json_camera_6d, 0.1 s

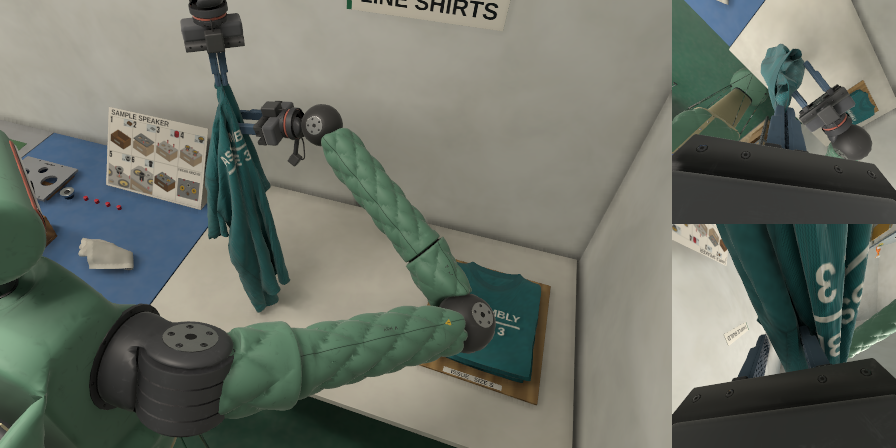R -221 -235 1130, -92 -12 36, -35 67 -66, 43. L -235 -297 1013, 0 70 71, 97 -18 18, 2. Base. Camera 2059, 0 -70 -72
{"right": {"position": [-0.221, -0.235, 1.130], "rotation": [0.165, 0.732, 0.661, -0.346, 0.671, -0.656], "gripper": 0.043}, "left": {"position": [-0.235, -0.297, 1.013], "rotation": [-0.258, -0.687, 0.679, 0.966, -0.181, 0.184], "gripper": 0.002}, "base": [0.000, 0.000, 0.000]}

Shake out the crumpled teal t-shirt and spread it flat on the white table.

{"right": {"position": [-0.223, -0.235, 1.130], "rotation": [0.164, 0.732, 0.661, -0.346, 0.670, -0.657], "gripper": 0.038}, "left": {"position": [-0.235, -0.297, 1.013], "rotation": [-0.258, -0.687, 0.679, 0.966, -0.182, 0.184], "gripper": 0.005}, "base": [0.000, 0.000, 0.000]}
